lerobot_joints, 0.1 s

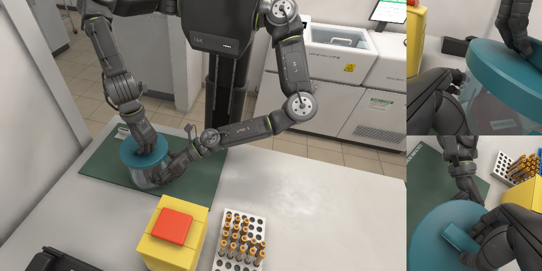R joints 105 15 -126 78 120 -52 -33, 545 -57 178, -5 -42 -91, 14 90 -42, 20, tips 13 22 105, 18 54 105, 3 55 105, -10 53 102, -23 52 92. L joints 46 33 -83 90 -14 -20 144, 540 -20 72, 11 -86 -50, -99 -13 0, 81, tips 13 20 97, 18 -100 98, 3 -98 100, -11 -94 100, -24 -92 83. Torso joints 819. Base. Camera 912 297 711, -64 -27 -72, -40 91 2
{"right_j1.pos": 104.9, "right_j2.pos": 14.8, "right_j3.pos": -126.4, "right_j4.pos": 77.5, "right_j5.pos": 120.1, "right_j6.pos": -52.0, "right_j7.pos": -32.6, "right_grip.pos": 25, "right_thumb_x.pos": 13.2, "right_thumb_y.pos": 22.0, "right_thumb_z.pos": 104.6, "right_index_x.pos": 17.6, "right_index_y.pos": 54.2, "right_index_z.pos": 104.8, "right_middle_x.pos": 3.2, "right_middle_y.pos": 54.7, "right_middle_z.pos": 104.5, "right_ring_x.pos": -10.3, "right_ring_y.pos": 53.1, "right_ring_z.pos": 102.0, "right_little_x.pos": -23.2, "right_little_y.pos": 51.8, "right_little_z.pos": 92.1, "left_j1.pos": 45.8, "left_j2.pos": 32.8, "left_j3.pos": -83.3, "left_j4.pos": 90.4, "left_j5.pos": -14.4, "left_j6.pos": -19.6, "left_j7.pos": 144.3, "left_grip.pos": 100, "left_thumb_x.pos": 12.7, "left_thumb_y.pos": 20.2, "left_thumb_z.pos": 97.3, "left_index_x.pos": 17.6, "left_index_y.pos": -100.4, "left_index_z.pos": 97.6, "left_middle_x.pos": 3.2, "left_middle_y.pos": -98.2, "left_middle_z.pos": 99.9, "left_ring_x.pos": -10.6, "left_ring_y.pos": -93.6, "left_ring_z.pos": 100.3, "left_little_x.pos": -24.1, "left_little_y.pos": -92.0, "left_little_z.pos": 82.9, "t1.pos": 818.8, "forward.pos": 0.0, "left.pos": 0.0, "turn_left.pos": 0.0}

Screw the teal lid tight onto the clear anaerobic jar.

{"right_j1.pos": 105.4, "right_j2.pos": 15.6, "right_j3.pos": -126.6, "right_j4.pos": 79.6, "right_j5.pos": 112.6, "right_j6.pos": -50.1, "right_j7.pos": -2.2, "right_grip.pos": 6, "right_thumb_x.pos": 14.3, "right_thumb_y.pos": 43.6, "right_thumb_z.pos": 97.9, "right_index_x.pos": 16.8, "right_index_y.pos": 42.9, "right_index_z.pos": 101.0, "right_middle_x.pos": 3.3, "right_middle_y.pos": 50.5, "right_middle_z.pos": 103.6, "right_ring_x.pos": -10.3, "right_ring_y.pos": 52.2, "right_ring_z.pos": 101.8, "right_little_x.pos": -23.2, "right_little_y.pos": 51.8, "right_little_z.pos": 92.1, "left_j1.pos": 45.9, "left_j2.pos": 32.7, "left_j3.pos": -83.4, "left_j4.pos": 90.2, "left_j5.pos": -14.3, "left_j6.pos": -19.4, "left_j7.pos": 144.3, "left_grip.pos": 100, "left_thumb_x.pos": 12.5, "left_thumb_y.pos": 19.2, "left_thumb_z.pos": 97.6, "left_index_x.pos": 17.3, "left_index_y.pos": -93.6, "left_index_z.pos": 100.7, "left_middle_x.pos": 3.3, "left_middle_y.pos": -97.0, "left_middle_z.pos": 100.2, "left_ring_x.pos": -10.4, "left_ring_y.pos": -91.3, "left_ring_z.pos": 100.8, "left_little_x.pos": -24.1, "left_little_y.pos": -92.0, "left_little_z.pos": 83.0, "t1.pos": 818.9, "forward.pos": 0.0, "left.pos": -0.1, "turn_left.pos": 0.0}
